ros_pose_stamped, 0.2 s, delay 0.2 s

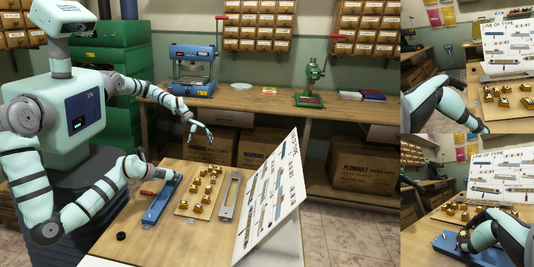R 378 71 47, 1 74 -67, 100 -1 1, 9, tips 13 24 104, 14 55 105, 6 37 53. L 434 279 106, 19 -59 -79, -95 -31 0, 81, tips 13 10 103, 18 -89 104, 3 -90 105. Base. Camera 705 -784 631, -23 89 -40, 97 25 1
right_pose: {position: {x: 0.3783, y: 0.0707, z: 0.0466}, orientation: {x: -0.649, y: -0.642, z: -0.292, w: 0.284}}
right_gripper: {position: 0.0095}
right_thumb: {thumb_x: 0.0129, thumb_y: 0.0244, thumb_z: 0.1043}
right_index: {index_x: 0.0137, index_y: 0.0554, index_z: 0.1052}
right_middle: {middle_x: 0.0057, middle_y: 0.0375, middle_z: 0.0531}
left_pose: {position: {x: 0.4339, y: 0.2793, z: 0.1058}, orientation: {x: 0.765, y: -0.556, z: 0.262, w: 0.192}}
left_gripper: {position: 0.0806}
left_thumb: {thumb_x: 0.0127, thumb_y: 0.0103, thumb_z: 0.1033}
left_index: {index_x: 0.0178, index_y: -0.0891, index_z: 0.1042}
left_middle: {middle_x: 0.0035, middle_y: -0.0896, middle_z: 0.1052}
base: {forward: 0.0000, left: 0.0000, turn_left: 0.000}

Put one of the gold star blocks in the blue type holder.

right_pose: {position: {x: 0.3749, y: 0.0708, z: 0.0382}, orientation: {x: -0.660, y: -0.637, z: -0.293, w: 0.271}}
right_gripper: {position: 0.0000}
right_thumb: {thumb_x: 0.0152, thumb_y: 0.0404, thumb_z: 0.0992}
right_index: {index_x: 0.0156, index_y: 0.0395, index_z: 0.1001}
left_pose: {position: {x: 0.4337, y: 0.2793, z: 0.1059}, orientation: {x: 0.765, y: -0.557, z: 0.262, w: 0.192}}
left_thumb: {thumb_x: 0.0127, thumb_y: 0.0102, thumb_z: 0.1033}
left_index: {index_x: 0.0178, index_y: -0.0890, index_z: 0.1043}
left_middle: {middle_x: 0.0034, middle_y: -0.0894, middle_z: 0.1053}
base: {forward: 0.0001, left: 0.0001, turn_left: 0.000}
